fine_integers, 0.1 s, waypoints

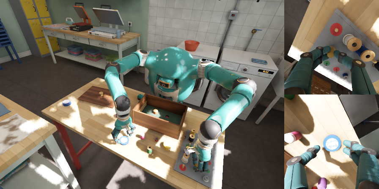R 632 -96 37, 1 -1 -100, 81 -59 2, 59, tips 0 -39 145, 12 37 147, -12 38 147. L 632 286 36, 5 4 -100, -87 -49 -6, 8, tips 0 13 145, 12 -10 146, -12 -14 146. Base. Camera 1053 167 679, -75 -30 -58, -39 92 3
63231,-9642,3747,27887,14183,134,5928,0,-3886,14537,1151,3731,14679,-1151,3772,14699,63219,28621,3551,-26613,15644,-347,814,0,1330,14460,1151,-1033,14612,-1152,-1354,14580,0,0,0

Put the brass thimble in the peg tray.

63230,-9644,3746,27957,14065,21,5936,0,-3870,14524,1151,3767,14682,-1151,3809,14702,63215,28627,2862,-26616,15648,-349,0,0,476,14069,1152,-459,14400,-1151,-503,14285,-6,7,2
